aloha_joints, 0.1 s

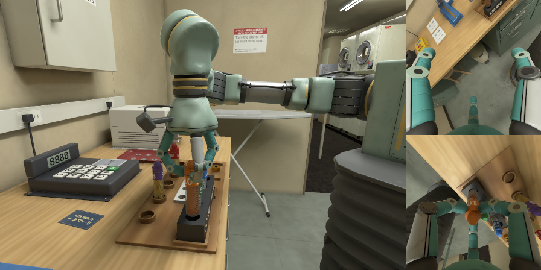R joints 93 42 -74 101 -135 135 -68, 493 -222 137, 0 0 -100, -21 -98 0, 22, tips 0 -20 132, 16 8 132, -17 9 131. L joints 75 58 -25 140 -114 108 -95, 379 179 265, 48 -55 -68, -78 -62 -4, 142, tips 0 82 147, 71 -41 147, -71 -41 147. Torso joints 267. Base. Camera 646 121 308, -44 -86 -23, -89 46 0
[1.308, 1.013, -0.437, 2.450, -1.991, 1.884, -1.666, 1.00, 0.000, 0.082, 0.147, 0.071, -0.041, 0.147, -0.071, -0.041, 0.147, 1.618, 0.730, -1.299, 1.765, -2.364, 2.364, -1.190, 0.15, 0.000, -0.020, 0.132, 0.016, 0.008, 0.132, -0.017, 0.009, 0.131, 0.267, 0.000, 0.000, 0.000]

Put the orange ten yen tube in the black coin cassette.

[1.308, 1.014, -0.437, 2.451, -1.991, 1.884, -1.666, 1.00, 0.000, 0.082, 0.147, 0.071, -0.041, 0.147, -0.071, -0.041, 0.147, 1.594, 0.740, -1.285, 1.789, -2.371, 2.343, -1.169, 0.05, 0.000, -0.012, 0.127, 0.005, 0.002, 0.124, -0.006, 0.003, 0.124, 0.267, 0.000, 0.000, 0.000]
